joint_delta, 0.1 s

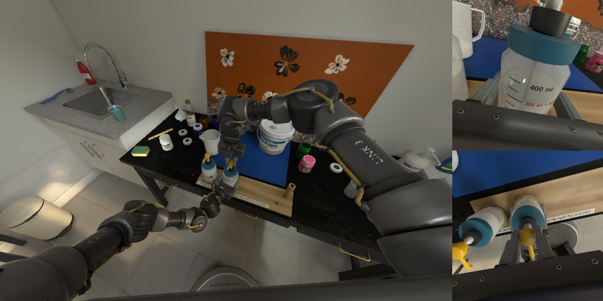R joints 95 -1 -116 69 -67 13 5, 586 -51 194, 1 -1 -100, -41 -91 0, 24. L joints 43 6 -113 61 50 -22 -117, 594 -57 60, 84 -53 -14, -53 -85 0, 79. Torso joints 812. Base. Head -3 46. Camera 131 -4 749, 69 -4 -72, -5 -100 0

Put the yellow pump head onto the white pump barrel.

R502500501500499501500526 L498499500497500501501525
